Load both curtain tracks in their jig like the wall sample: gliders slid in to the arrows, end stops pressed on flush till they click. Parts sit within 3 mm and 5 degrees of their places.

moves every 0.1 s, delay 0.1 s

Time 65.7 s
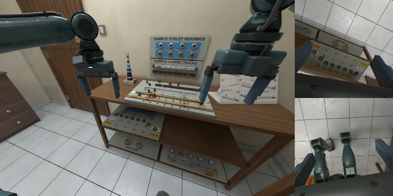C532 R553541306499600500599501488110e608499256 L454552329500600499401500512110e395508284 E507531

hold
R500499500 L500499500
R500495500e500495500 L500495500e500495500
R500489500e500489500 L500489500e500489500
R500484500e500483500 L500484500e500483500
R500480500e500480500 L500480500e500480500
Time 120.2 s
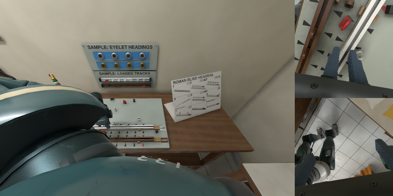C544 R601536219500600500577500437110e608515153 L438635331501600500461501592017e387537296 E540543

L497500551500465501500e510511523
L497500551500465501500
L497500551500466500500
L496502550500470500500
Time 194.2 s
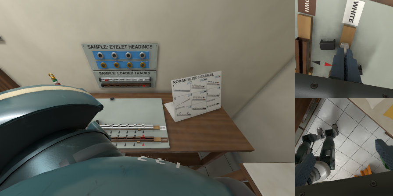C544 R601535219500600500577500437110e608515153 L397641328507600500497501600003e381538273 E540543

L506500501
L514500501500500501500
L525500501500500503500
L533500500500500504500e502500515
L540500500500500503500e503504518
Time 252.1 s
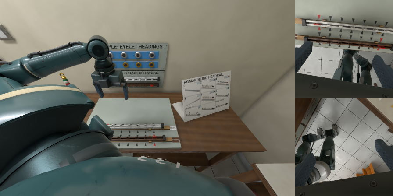C544 R601535220500600500577500437110e608515153 L456579332500600499599500487110e390542302 E540543

L492495502
L497498501500500500500
hold
hold
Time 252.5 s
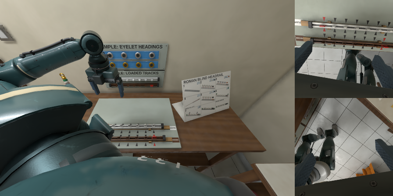C544 R601536220500600500577500437110e608515153 L454578333500600499599500486110e389542301 E540543

hold
hold
L501500500
hold
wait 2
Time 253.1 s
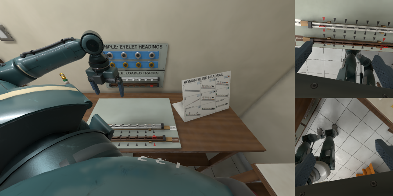C544 R601536220500600500577500437110e608515153 L454578333500600499599500486110e389542301 E540543

hold
hold
hold
hold
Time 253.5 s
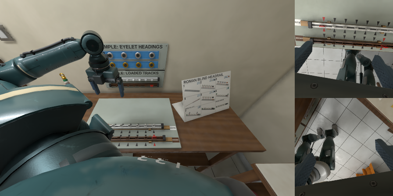C544 R601536220500600500577500437110e608515153 L454578333500600499599500486110e389542301 E540543

hold
hold
hold
hold
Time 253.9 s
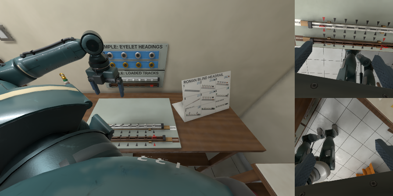C544 R601536220500600500577500437110e608515153 L454578333500600499599500486110e389542301 E540543

done
